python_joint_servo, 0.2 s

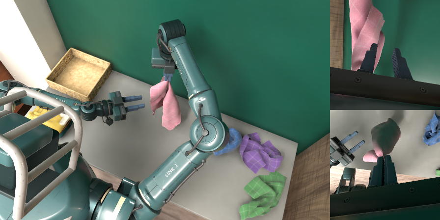R joints 125 27 -107 74 -60 99 23, 507 -158 1152, 0 -1 -100, 37 -93 0, 2. L joints 60 35 -90 114 -22 -31 87, 483 -57 948, 65 -75 -14, 75 66 0, 30. Torso joints 371. Base. Camera -15 -329 1911, 46 15 -88, 39 -92 5
right.servo_j([2.190, 0.472, -1.874, 1.298, -1.049, 1.724, 0.403])
right.gripper.move(0.002)
left.servo_j([1.049, 0.605, -1.563, 1.986, -0.384, -0.545, 1.512])
left.gripper.move(0.030)
torso.move(0.371)
base.move(0.000, 0.000, 0.000)

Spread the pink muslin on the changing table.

right.gripper.move(0.000)
left.servo_j([1.049, 0.560, -1.548, 1.917, -0.390, -0.507, 1.516])
